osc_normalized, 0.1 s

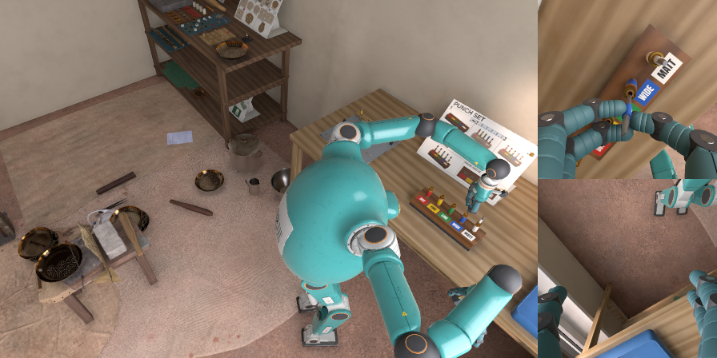R 277 -403 239, 0 0 -100, 0 100 0, 126, tips 0 -75 146, 12 74 147, -12 74 147. L 526 43 155, 3 7 -100, -42 -90 -8, 0, tips 0 10 130, 12 -9 132, -12 -1 127. Base. Camera -325 -768 1306, 5 66 -75, 100 -8 0

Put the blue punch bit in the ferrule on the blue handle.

[0.000, 0.000, 0.000, 0.000, 0.000, 0.000, -1.00, 0.000, 0.000, 0.000, 0.000, 0.000, 0.000, 0.000, 0.000, 0.000, 0.002, 0.000, -0.017, 0.000, 0.004, 0.000, 1.00, 0.000, 0.000, 0.000, 0.000, 0.000, 0.000, 0.000, 0.000, 0.000, 0.000, 0.000, 0.000]
